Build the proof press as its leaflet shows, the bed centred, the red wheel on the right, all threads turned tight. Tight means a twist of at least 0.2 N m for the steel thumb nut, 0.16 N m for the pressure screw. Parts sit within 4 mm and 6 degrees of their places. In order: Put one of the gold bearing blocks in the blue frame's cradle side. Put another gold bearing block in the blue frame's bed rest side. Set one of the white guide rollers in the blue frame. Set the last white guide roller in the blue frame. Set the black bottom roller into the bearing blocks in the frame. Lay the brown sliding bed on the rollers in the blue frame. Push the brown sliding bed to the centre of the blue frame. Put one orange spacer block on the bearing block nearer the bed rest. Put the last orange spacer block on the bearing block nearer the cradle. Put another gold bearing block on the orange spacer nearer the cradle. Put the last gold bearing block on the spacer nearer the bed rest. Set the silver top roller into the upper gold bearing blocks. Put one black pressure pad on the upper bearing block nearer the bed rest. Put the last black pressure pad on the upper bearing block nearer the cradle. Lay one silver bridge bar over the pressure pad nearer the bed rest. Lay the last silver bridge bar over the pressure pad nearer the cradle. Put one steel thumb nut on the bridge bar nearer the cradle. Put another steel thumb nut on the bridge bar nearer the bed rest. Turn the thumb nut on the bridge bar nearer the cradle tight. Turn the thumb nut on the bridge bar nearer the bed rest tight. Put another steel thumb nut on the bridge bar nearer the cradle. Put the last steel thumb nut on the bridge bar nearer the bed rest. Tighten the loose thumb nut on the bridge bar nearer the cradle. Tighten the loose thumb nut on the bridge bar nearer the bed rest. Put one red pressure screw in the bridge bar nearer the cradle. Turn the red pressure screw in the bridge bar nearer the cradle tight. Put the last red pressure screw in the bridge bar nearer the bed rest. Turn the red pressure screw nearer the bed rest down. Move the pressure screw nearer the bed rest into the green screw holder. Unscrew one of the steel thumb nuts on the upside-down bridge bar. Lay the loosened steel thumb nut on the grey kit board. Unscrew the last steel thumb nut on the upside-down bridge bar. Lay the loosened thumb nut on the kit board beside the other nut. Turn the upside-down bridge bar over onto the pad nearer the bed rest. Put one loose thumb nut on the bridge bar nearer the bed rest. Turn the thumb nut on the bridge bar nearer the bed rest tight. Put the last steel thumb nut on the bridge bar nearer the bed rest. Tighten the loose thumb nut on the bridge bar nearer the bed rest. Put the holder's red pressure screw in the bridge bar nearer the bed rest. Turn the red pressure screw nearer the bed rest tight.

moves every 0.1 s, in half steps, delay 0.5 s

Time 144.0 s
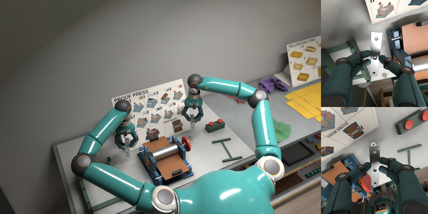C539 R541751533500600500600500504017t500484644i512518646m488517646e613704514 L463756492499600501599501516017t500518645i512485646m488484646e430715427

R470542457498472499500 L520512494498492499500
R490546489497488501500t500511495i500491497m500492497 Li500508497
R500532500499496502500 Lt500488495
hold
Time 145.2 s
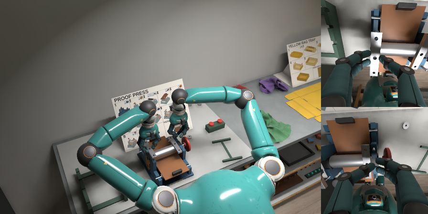C539 R522752505500600500589500545000t500494640i512510644m488510643e596701510 L488751483500600500589500545017t500518645i512484646m488484646e435707433

R500500500500514500500t500493500i500507500m500507500
R499500497500546500500t500489500i500510500m500510500
R498500495500570500500t500491500i500509500
R496500494500580500500
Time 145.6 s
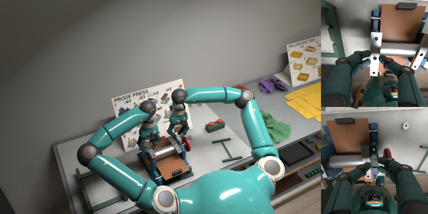C539 R522752505500600499589500545014t500484645i512515646m488515646e596701511 L488751483500600500589500545017t500518645i512484646m488484646e435707433

R496500494500582500500
R496500494500582500500e499476484
R496500494500582500500
R498500495500582500500
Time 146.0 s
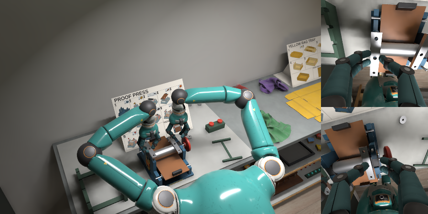C539 R522753505500600499597500523029t500476645i512522647m488522646e596701510 L488751483500600500589500545017t500518645i512484646m488484646e435707433

R498500495500582500500
R498500495500582500500
R496500494502582501500e498474481
R496500494500582500500
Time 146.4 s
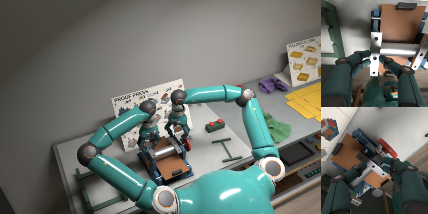C539 R521753504500600499592500462035t500473645i512526647m488526646e596696507 L488751483500600500589500545017t500518645i512484646m488484646e435707433

R496500494500582500500e497492492
R498502495500582500500
R498500495502582501500e499502502
R498498495502582501500
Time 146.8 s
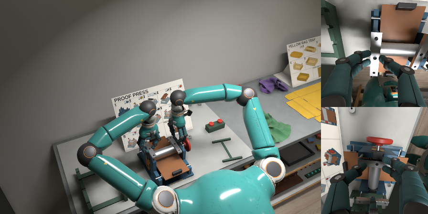C539 R520753502500600500545500411035t500473645i512526647m488526646e595691503 L488751483500600500589500545017t500518645i512484646m488484646e435707433

R497500496499582502500e498500499
R496500494499582502500e498502499
R498500495500582500500
R498500495500582500500
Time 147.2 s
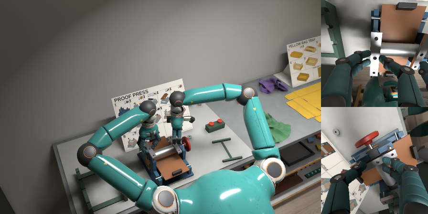C539 R520753501500600500492500400035t500473645i512526647m488526646e594689502 L488751483500600500589500545017t500518645i512484646m488484646e435708433

R498500495500570500500
R497500496500536500500
R498500499500510500500
hold
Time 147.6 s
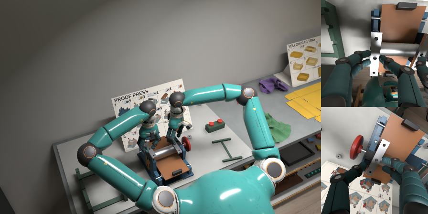C539 R519753500500600500435500424035t500473645i512526647m488526646e594689502 L488751483500600500589500545017t500518645i512484646m488484646e435708433

hold
R499518497505502503500
R499536497508502506500
R498538499505502504500
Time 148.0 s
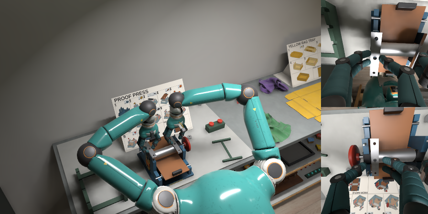C539 R519753499500600500411500455035t500473645i512526647m488526646e593686499 L488751483500600500589500545017t500518645i512484646m488484646e435708433

R499532502
R500518500
R500506500
hold
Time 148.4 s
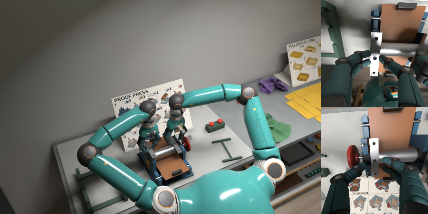C539 R518755499499600502410500456035t500473645i512526647m488526646e593686499 L488751483500600500589500545017t500518645i512484646m488484646e435708433

Rt500503500i500496500m500497500
Rt500511500i500488500m500489500
Ri500488500
Rt500503500i500498499m500498500
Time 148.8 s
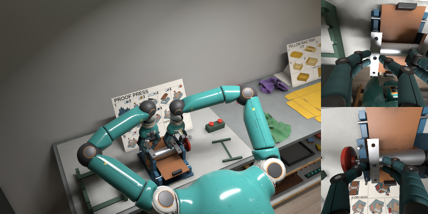C539 R518761499498600504410499457035t500473645i512526647m488526646e593687500 L488751483500600500589500545017t500518645i512484646m488484646e435708433

Rt500505498i500493497m500494498
R504502502501500498500t500517492i500483493m500484494
Rt500527487i500474490m500475490
Rt500525487i500474490m500475490
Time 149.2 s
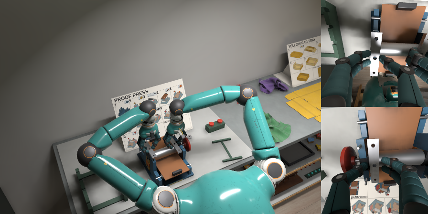C539 R518761499497600504410499457026t500479645i512522647m488523647e593687500 L487751483500600500589500545017t500518645i512484646m488484646e435708433

Rm500475490
hold
Rt500523488
hold
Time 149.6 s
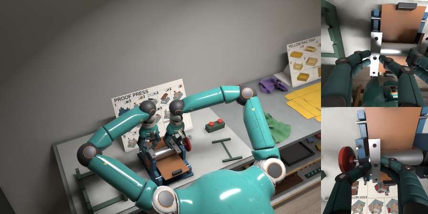C539 R518761499497600504410499457017t500486643i512520646m488520647e593687500 L487751483500600500589500545017t500518645i512484646m488484646e435708433

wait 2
R505482503496500498500t500519491i500478492m500479492
R505464503495500497500t500516493i500480493m500481493
R509454504495500497500t500511495i500482493m500483494
R517464506t500506498i500488496m500489496
R523480513498498499500t500505498i500491497m500492497
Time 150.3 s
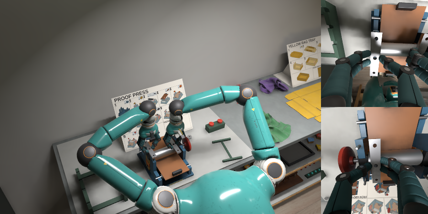C539 R518761499497600504410499456016t500486644i512519647m488519647e593687500 L487751483500600500589500545017t500518645i512484646m488484646e435708433

R526492515i500493497m500494497
R518500509i500494498m500495498
Rt500508497
Rt500510496i500492497m500493498
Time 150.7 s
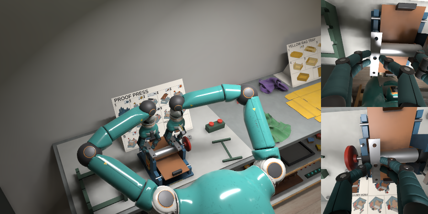C539 R519755499499600500410499456016t500485644i512518647m488519647e594687499 L488751483500600500589500545017t500518645i512484646m488484646e435708433

Rm500492498
Ri500491497
Rt500510496
R502500501 L500500500
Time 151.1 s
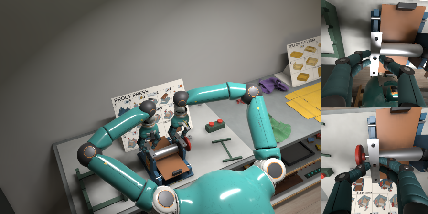C539 R524753502499600500410499456018t500483645i512517647m488518646e599686500 L488751483500600500589500545017t500518645i512484646m488484646e435708433

R502502501503500499500 L498504499502498501500
R502506501504502500500 L497508501
R501508498 L499508502t500489496i500509496
R502508501 L500508500
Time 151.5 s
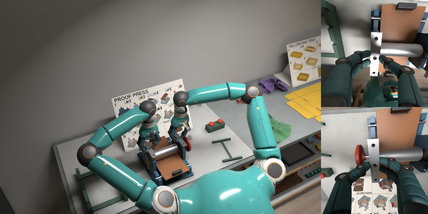C539 R523753502499600500410499456017t500483645i512517647m488518647e599686500 L488751483500600500589500545017t500518645i512484646m488484646e435708433

R502508501 L501508498
R500506500 L500506500
L500502500
hold
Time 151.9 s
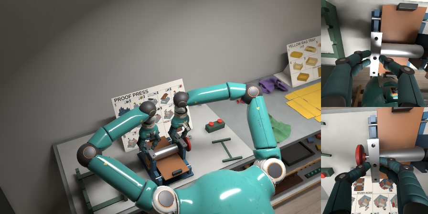C539 R524754502499600502410500456017t500483645i512517647m488518647e599686500 L487752483499600501589500546017t500518645i512484646m488484646e435708433

hold
hold
hold
R501498498t500509497i500492498m500493498
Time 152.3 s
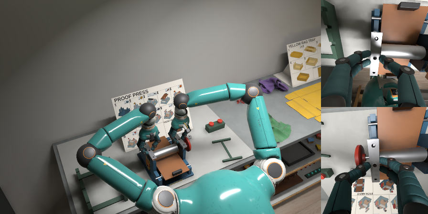C539 R524756502499600502410500456017t500483645i512517647m488518647e599687501 L487754483499600501589500546017t500519645i512485645m488484646e434709433

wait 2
R501506498 L500506500
R501514498t500506498i500495498m500495498 L500514500499500497500t500491497i500507498m500508497
R501516498502500501500t500502499i500498499m500498499 L500516500t500497499i500502499m500503499
R501516498t500499500i500501500m500501500 L500514500t500501500i500499500m500499500
Rt500498500i500502500m500502500 L501508498500498500500t500502500i500498500m500498500
